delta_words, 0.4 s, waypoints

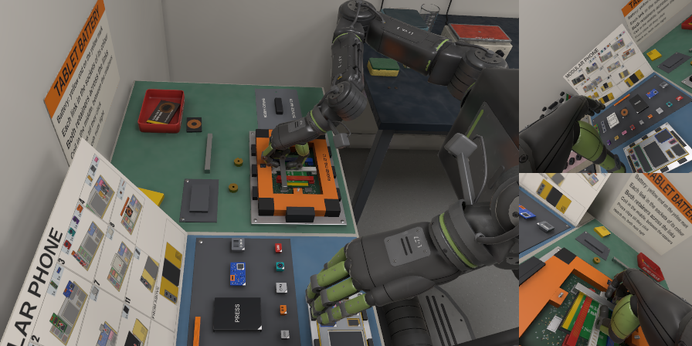R 99 695 677, -7 100 -3, -100 -7 0, 7, tips 17 31 106, 18 62 108, 7 43 72, -9 40 63, -21 38 57. L 158 462 244, 0 100 0, 100 0 3, 96, tips 15 12 123, 21 -106 124, 4 -106 125, -13 -107 122, -28 -104 102. Base. Camera 710, 5 73 69, 100 -7 0

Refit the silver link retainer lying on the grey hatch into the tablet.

R up 6 open 1t500500500i500500500m500500503r499500503l500501502 L right 0 tipaway 0 B500500500
